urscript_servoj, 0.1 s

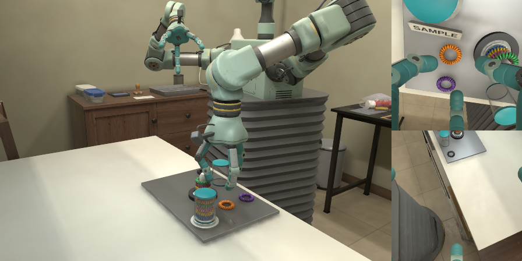R joints 83 33 -36 131 -110 102 -73, 358 -22 326, 15 75 -65, 81 -46 -35, 142, tips 0 -82 147, 71 41 147, -71 41 147. L joints -34 117 14 98 -90 76 -42, 421 500 80, 0 0 -100, 81 -59 0, 49, tips 0 33 146, 29 -17 146, -28 -16 146. Torso joints 275. Camera 715 1102 388, -33 -90 -28, -94 35 1
servoj([1.4552, 0.5716, -0.6230, 2.2786, -1.9142, 1.7854, -1.2681]) # right
rq_move(0) # right
set_thumb([0.000, -0.082, 0.147]) # right
set_index([0.071, 0.041, 0.147]) # right
set_middle([-0.071, 0.041, 0.147]) # right
servoj([-0.6003, 2.0481, 0.2395, 1.7115, -1.5790, 1.3285, -0.7391]) # left
rq_move(166) # left
set_thumb([0.000, 0.033, 0.146]) # left
set_index([0.029, -0.017, 0.146]) # left
set_middle([-0.028, -0.016, 0.146]) # left
set_torso([0.275])

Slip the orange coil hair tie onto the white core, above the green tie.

servoj([1.4545, 0.5730, -0.6226, 2.2786, -1.9136, 1.7854, -1.2691]) # right
servoj([-0.6708, 2.0153, 0.2384, 1.7036, -1.5972, 1.2542, -0.5984]) # left
